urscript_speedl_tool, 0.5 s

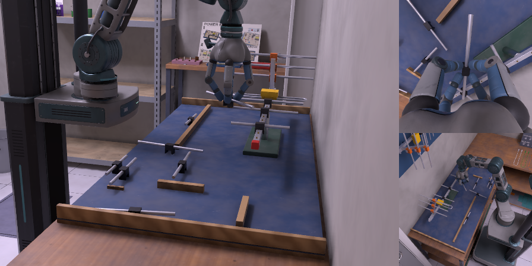R 89 263 1216, 0 100 -1, 99 0 -12, 23, tips 0 -20 157, 22 0 157, 0 22 157, -21 0 157. Base. Camera 445, 1 29 96, 100 -3 0

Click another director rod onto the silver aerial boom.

speedl(in_tool([0.192, 0.154, 0.007, 0.00, 0.01, -0.88]), a=5)
rq_move(243)
set_thumb([0.000, 0.000, 0.000])
set_index([0.000, 0.000, 0.000])
set_middle([0.000, 0.000, 0.000])
set_ring([0.000, 0.000, 0.000])
set_base([0.000, 0.000, 0.000])
